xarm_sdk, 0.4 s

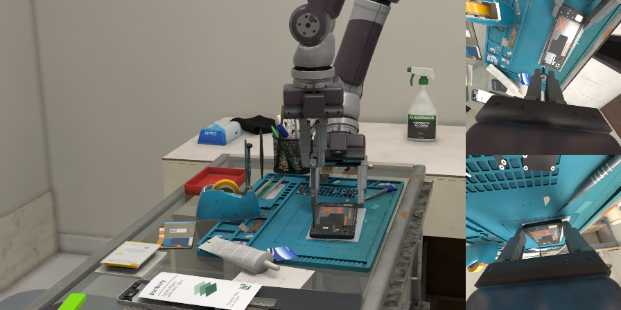R 402 74 25, -8 60 -80, -99 -14 0, 74. L 416 202 138, 0 0 -100, -96 -28 0, 14. Base. Camera 121 1414 486, 33 -91 -26, -94 -33 -3
right.set_servo_cartesian([401.9, 74.1, 24.9, 180.0, 37.1, -82.0])
right.set_gripper_position(673)
left.set_servo_cartesian([415.8, 202.2, 137.7, -180.0, 0.0, -73.6])
left.set_gripper_position(124)
base.move(0.0, 0.0, 0.0)

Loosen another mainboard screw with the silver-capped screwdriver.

right.set_servo_cartesian([402.0, 74.1, 25.0, 180.2, 37.0, -81.8])
right.set_gripper_position(615)
left.set_servo_cartesian([417.0, 203.8, 134.8, -180.2, -0.1, -22.3])
left.set_gripper_position(0)
base.move(0.0, 0.1, 0.0)
